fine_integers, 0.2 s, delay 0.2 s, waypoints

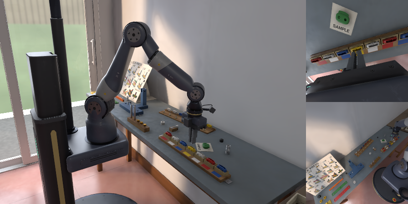R 364 -310 78, 1 1 -100, 1 -100 -1, 6. Base. Camera -295 -988 570, 52 79 -32, 84 -55 2
36443,-30963,7774,-31362,-98,-83,644,0,0,0

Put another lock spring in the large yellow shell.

36576,-30921,7486,-31383,-65,-17,800,14,25,-4
